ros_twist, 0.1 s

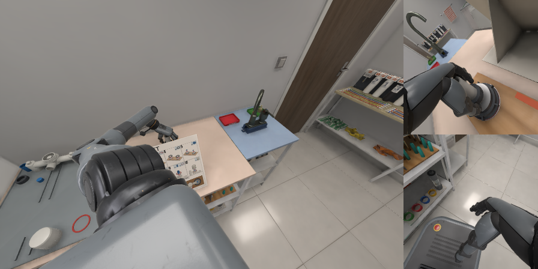R 190 -65 578, -37 37 -85, 90 -9 -43, 96, tips 17 -13 122, 29 106 123, 6 107 125, -18 107 121. L 259 653 907, 0 -1 -100, -84 55 0, 56, tips 17 -10 124, 27 -82 124, 6 -83 125, -13 -40 66. Base. Head 54 46. Camera 97 66 1564, 41 56 -72, 81 -59 0

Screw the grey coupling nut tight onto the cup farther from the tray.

right_twist: {linear: {x: 0.000, y: 0.000, z: 0.000}, angular: {x: 0.00, y: 0.00, z: 0.00}}
right_gripper: {position: 0.096}
right_thumb: {thumb_x: 0.000, thumb_y: 0.000, thumb_z: 0.000}
right_index: {index_x: 0.000, index_y: 0.000, index_z: 0.000}
right_middle: {middle_x: 0.000, middle_y: 0.000, middle_z: 0.000}
right_ring: {ring_x: 0.000, ring_y: 0.000, ring_z: 0.000}
left_twist: {linear: {x: 0.001, y: 0.008, z: 0.003}, angular: {x: -0.04, y: -0.02, z: 1.86}}
left_gripper: {position: 0.056}
left_thumb: {thumb_x: 0.000, thumb_y: 0.000, thumb_z: 0.000}
left_index: {index_x: 0.000, index_y: 0.000, index_z: 0.000}
left_middle: {middle_x: 0.000, middle_y: 0.000, middle_z: 0.000}
left_ring: {ring_x: 0.000, ring_y: 0.000, ring_z: 0.000}
cmd_vel: {linear: {x: 0.000, y: 0.000}, angular: {z: 0.00}}
head: {pan: 0.00, tilt: 0.00}
